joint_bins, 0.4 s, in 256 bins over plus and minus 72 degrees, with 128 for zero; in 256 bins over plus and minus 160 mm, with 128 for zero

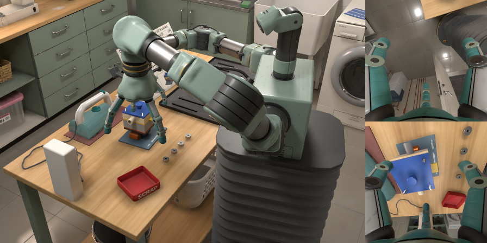R joints 89 34 -84 88 -130 117 66, 552 -188 186, 0 0 -100, -62 78 0, 138, tips 0 -77 147, 67 38 147, -66 39 147. L joints -7 133 31 102 -85 121 -101, 347 356 476, 0 0 -100, 0 -100 0, 142, tips 0 82 147, 71 -41 147, -71 -41 147. Torso joints 434. Base. Camera 12 1121 1060, 23 -79 -57, -96 -28 0

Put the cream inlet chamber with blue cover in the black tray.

125 123 134 116 120 133 169 247 128 128 128 128 128 128 128 128 128 128 128 128 128 128 128 128 255 128 128 128 128 128 128 128 128 128 128 128 128 128
